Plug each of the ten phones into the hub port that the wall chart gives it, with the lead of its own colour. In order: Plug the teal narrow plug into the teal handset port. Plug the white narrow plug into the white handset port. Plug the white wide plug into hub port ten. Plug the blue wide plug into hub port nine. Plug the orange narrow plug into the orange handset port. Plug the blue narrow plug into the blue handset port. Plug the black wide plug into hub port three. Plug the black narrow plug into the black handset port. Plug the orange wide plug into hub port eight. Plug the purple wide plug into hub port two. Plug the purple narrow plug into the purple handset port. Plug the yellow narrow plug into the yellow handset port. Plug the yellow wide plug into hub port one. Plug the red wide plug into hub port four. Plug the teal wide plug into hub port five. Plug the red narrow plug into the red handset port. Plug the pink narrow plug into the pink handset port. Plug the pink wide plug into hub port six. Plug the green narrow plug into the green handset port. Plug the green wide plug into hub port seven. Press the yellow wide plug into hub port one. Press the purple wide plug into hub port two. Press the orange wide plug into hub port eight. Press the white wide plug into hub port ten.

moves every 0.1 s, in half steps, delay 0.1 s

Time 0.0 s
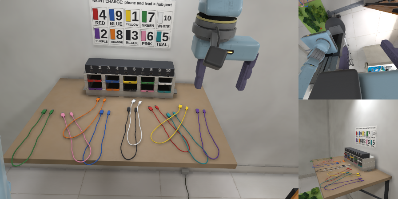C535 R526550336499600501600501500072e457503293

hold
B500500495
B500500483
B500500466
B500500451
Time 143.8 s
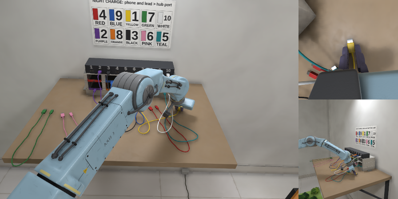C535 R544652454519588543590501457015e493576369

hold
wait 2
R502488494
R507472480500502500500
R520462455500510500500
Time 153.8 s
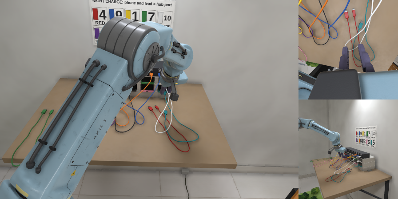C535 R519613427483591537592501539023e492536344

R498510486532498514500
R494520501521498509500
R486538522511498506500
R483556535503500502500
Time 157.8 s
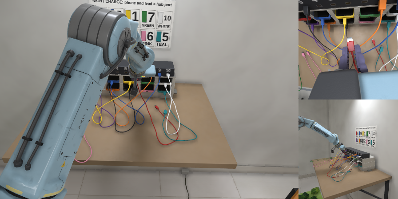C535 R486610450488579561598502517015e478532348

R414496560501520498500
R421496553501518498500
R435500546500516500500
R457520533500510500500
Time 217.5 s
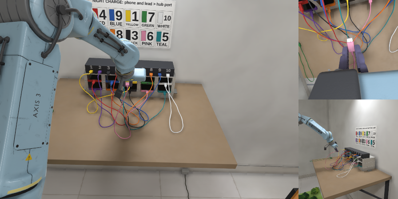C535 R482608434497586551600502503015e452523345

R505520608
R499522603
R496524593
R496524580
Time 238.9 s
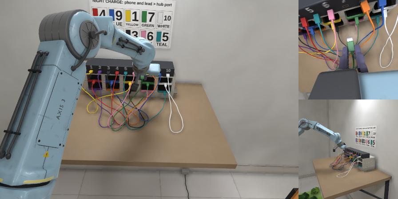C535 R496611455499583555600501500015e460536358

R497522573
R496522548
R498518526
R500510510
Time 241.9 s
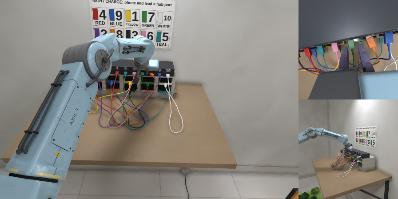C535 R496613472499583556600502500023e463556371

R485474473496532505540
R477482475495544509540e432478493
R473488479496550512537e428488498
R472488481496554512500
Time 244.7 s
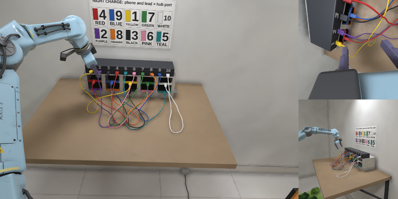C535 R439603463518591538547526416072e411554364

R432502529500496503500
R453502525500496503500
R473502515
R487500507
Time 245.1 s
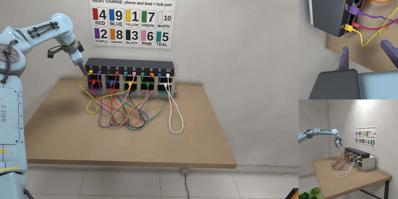C535 R426603468515591538549527417072e410560367

R496500502
hold
hold
hold
R501500498498492499460
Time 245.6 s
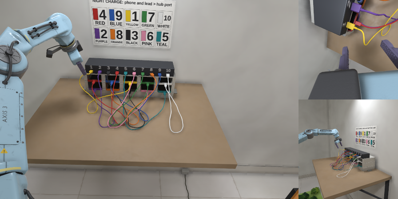C535 R425603468515591538549527417072e410561368

R506500495496480495460
R513502493496464489460
R516502489495452486460
R517500485497446485463
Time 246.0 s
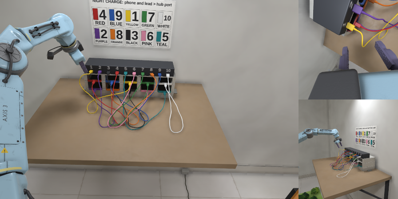C535 R426603467513591539562523425053e411558367

R518500483498444483500e507464480
R518502483499444482500
R517504485502442481500
R517500485503446482500
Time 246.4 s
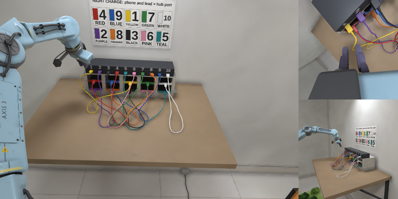C535 R430604464507591542590513457016e413550363

R514504485504450485500
R511514496503460490500
R508526506503472492500
R504530511502486497500
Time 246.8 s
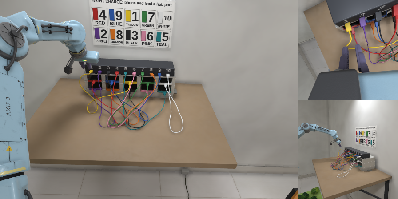C535 R432605462501589546599504490016e419543360

R500524510
R501512506500500500500
hold
R500500500
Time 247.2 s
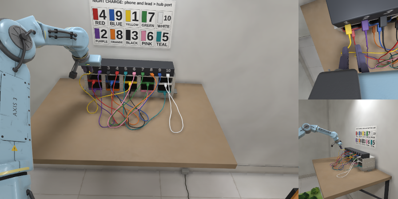C535 R433610464499588547600501500016e421545362

hold
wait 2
R499508504
R500516510
R501526516
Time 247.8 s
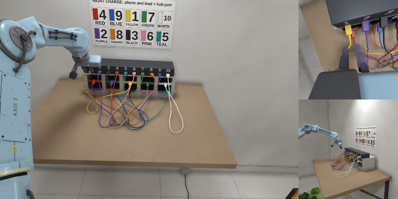C535 R433611464499588547600501500016e421546362

R499530517
R499524514
R501516508500500500492
R505506506
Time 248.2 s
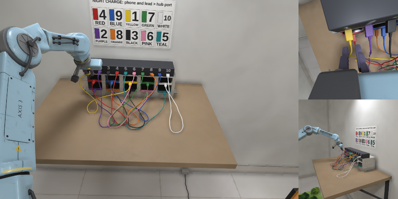C535 R433616467499588547600501500016e421550366

R508502509
hold
R502502504
R498500506
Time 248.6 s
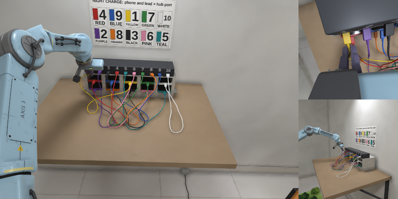C535 R434617469499588547600501499006e422552367

R500502510
R500502513
R502502514
R502500514
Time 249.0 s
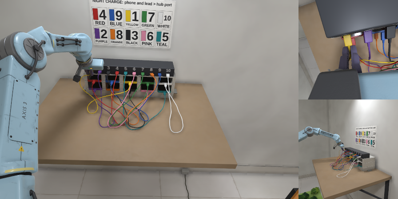C535 R434618470499589546600502499006e423554368

hold
hold
R502500501
R500500490503500500507
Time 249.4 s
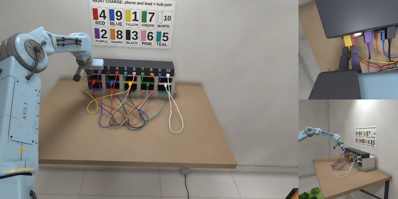C535 R434618470499589545600502499006e423555369

R497500485503500500500
R493496487
R493486487
R498474483
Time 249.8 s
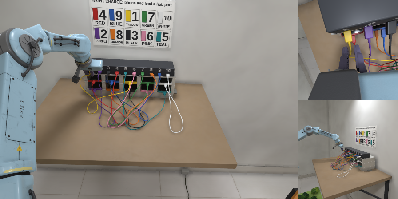C535 R433617468499588547600501499013e422551367

R503466482e493476482
R509466485
R527466485500500500503
R545468484
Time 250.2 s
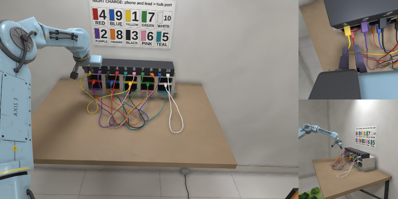C535 R434610464499588547600501500013e421546363

R547484491
R536504500
R520516507
R508518509
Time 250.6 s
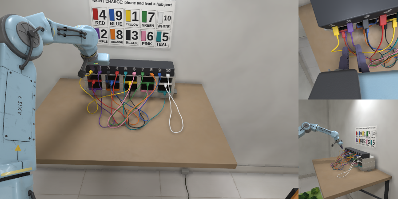C535 R442608462499588547600501500016e426542362

R500512507
hold
hold
hold
R500502500
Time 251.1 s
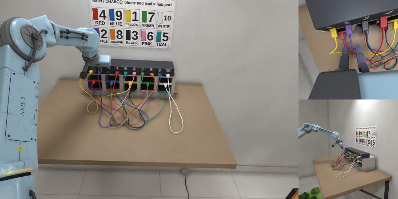C535 R444610464499588547600501500016e427544363

hold
hold
hold
R499508504
R500516510
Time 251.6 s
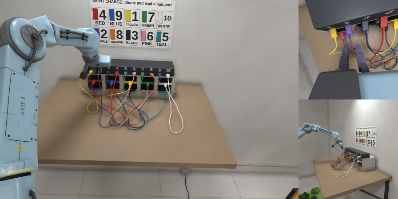C535 R444610464499588547600501500016e427544363

R501526516
R501528516
R500524513
R500514510500500500492
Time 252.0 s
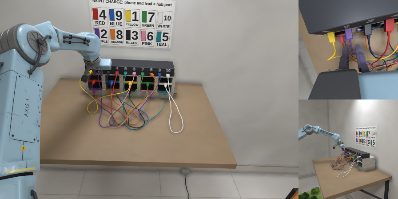C535 R444616467499588547600501500016e427548366

R504508508
R508504509
hold
hold
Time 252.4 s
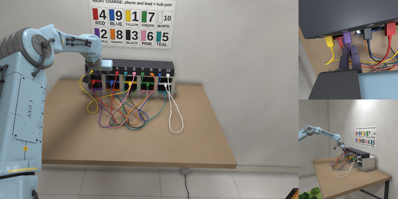C535 R444617469499588547600501500007e428551368

R501500506
R500500513
R501502516
R499502514
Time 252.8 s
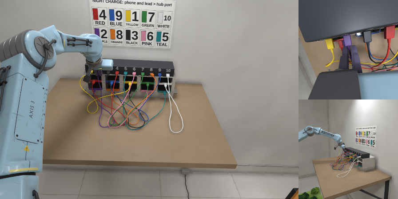C535 R445618470499588547600501500007e429553369

hold
hold
hold
R500500500
R500500490503500500507
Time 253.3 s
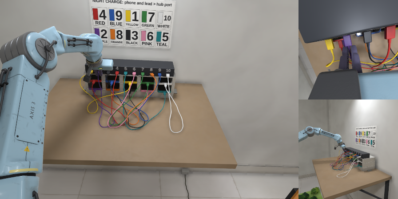C535 R445618470499589546600501499007e429554370

R495500486
R491496485
R494486485
R498472483500500500516
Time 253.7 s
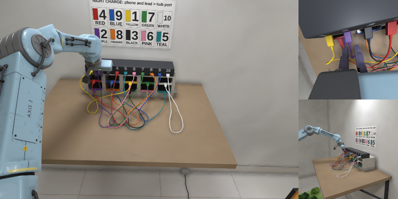C535 R444618468499588547600501499014e428551368

R502466484
R513470487e501480486
R540478488e516482489
R570486488503498500500e536482495
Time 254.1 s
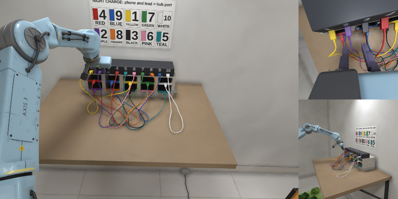C535 R445611465499588547600501499030e427545364

R593488491504500501500
R603488494504500501500
R605486498
R606486500503500500500
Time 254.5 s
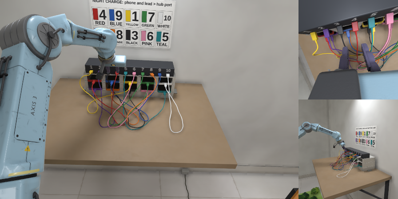C535 R463608463499587549600501500030e438542363

R604486502503500500500
R607486502504500501500
R606486506504500501500
R601490510503500500500
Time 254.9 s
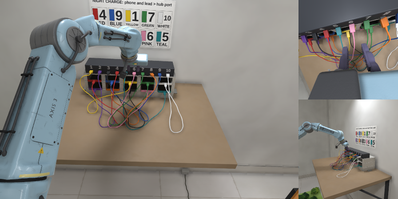C535 R486605463499586551600501500030e453543364

R582504518503500500500
R560518526
R532524524
R511522516
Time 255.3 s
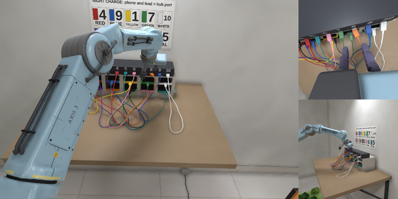C535 R504605466499585553600501500030e467552368

R500510507
hold
hold
R500500500
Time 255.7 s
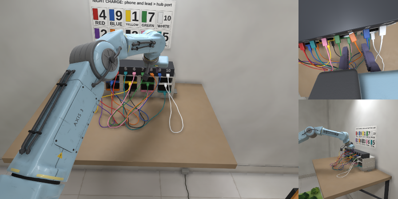C535 R506608468499585553600501500030e468556370

hold
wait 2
R500510507502500501497
R502520514503500500500
R503528520503500500500
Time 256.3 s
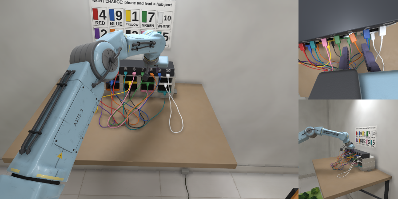C535 R506609469499584554600502500030e469557370

R501528521
R501526518
R500518513
R501508506
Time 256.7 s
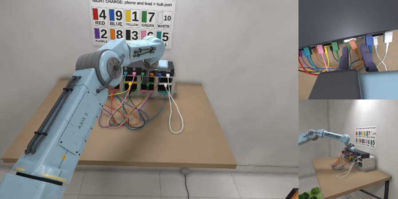C535 R506615473499584554600502500027e470563373

hold
hold
R500498500500500500473
hold
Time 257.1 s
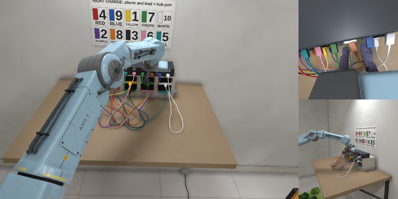C535 R506616474499584554600502500027e471565373

hold
hold
hold
hold
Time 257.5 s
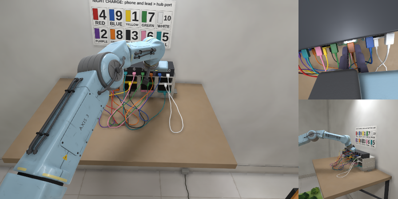C535 R507616474499584554600502500015e471565373

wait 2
R500500507503500500500
R499500514
R500500520
R500500523
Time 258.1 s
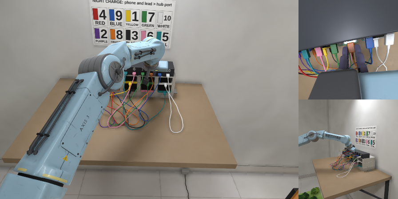C535 R507616474499584554600502499015e471566374

R499500517
hold
hold
R501498508
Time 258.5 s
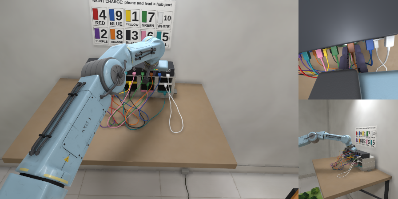C535 R507616475499584554600502499015e472569375

R500498500
R500498497
R499498494
Re491492498
